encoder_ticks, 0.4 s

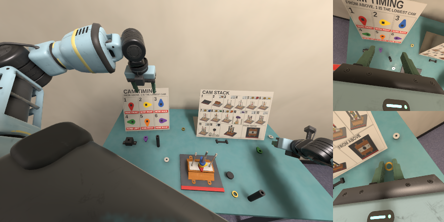R joints 96 44 -115 77 -121 29 52, 653 -326 91, 66 8 -75, 11 -99 0, 21. L joints 127 60 -104 112 88 -91 -105, 456 340 334, 31 15 -94, 42 -91 0, 70. Torso joints 514. Base. Camera 93 39 598, 68 35 -65, 46 -89 0
3141,2545,735,2919,676,2383,2637,21,3497,2736,869,3324,3048,1017,850,70,514,0,0,2048

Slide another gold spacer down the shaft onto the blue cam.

3198,2583,764,3171,561,2527,2776,17,3495,2736,868,3323,3047,1018,850,70,514,0,0,2048
